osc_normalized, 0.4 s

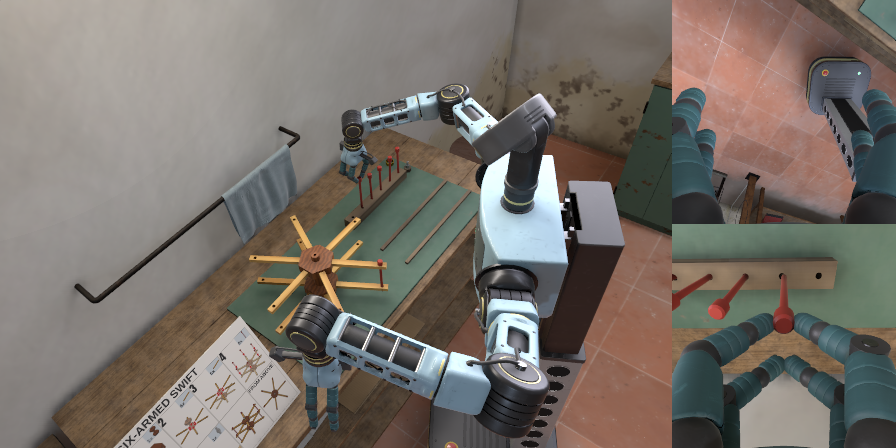R 505 -467 200, 7 -6 -100, 50 87 -2, 11, tips 19 -14 131, 19 14 131, -19 7 128, -19 -6 128. L 390 418 482, 0 0 -100, 0 -100 0, 112, tips 19 66 131, 19 -66 131, -19 -66 131, -19 66 131. Base. Camera 199 839 1404, 20 -65 -73, -98 -17 -11

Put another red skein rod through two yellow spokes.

[-0.020, 0.287, 0.420, 0.007, 0.005, 0.001, 1.00, 0.000, 0.022, -0.012, 0.000, -0.028, -0.012, 0.000, -0.026, -0.011, 0.000, 0.026, -0.010, 0.000, 0.000, 0.000, 0.000, 0.000, 0.000, -1.00, 0.000, 0.000, 0.000, 0.000, 0.000, 0.000, 0.000, 0.000, 0.000, 0.000, 0.000, 0.000, 0.000, 0.000, 0.000]
